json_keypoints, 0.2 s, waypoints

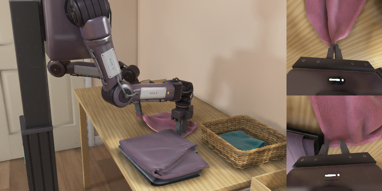R 503 -102 21, 0 0 -100, 91 42 0, 36. L 377 95 62, 21 0 -98, -63 -77 -14, 5. Base. Camera -163 -1161 623, 38 86 -33, 91 -40 1
{"right": {"points": [503.2, -101.5, 140.7, 478.0, -113.7, 20.7, 528.5, -90.2, 20.7]}, "left": {"points": [352.1, 94.6, 179.5, 369.4, 85.7, 60.4, 384.8, 104.5, 63.8]}, "base": [0.0, 0.0, 0.000]}

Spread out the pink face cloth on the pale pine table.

{"right": {"points": [502.9, -102.3, 134.0, 477.8, -114.4, 14.0, 528.4, -90.9, 14.0]}, "left": {"points": [352.2, 94.5, 179.4, 371.0, 87.4, 60.6, 383.5, 102.7, 63.4]}, "base": [0.0, -0.1, 0.000]}
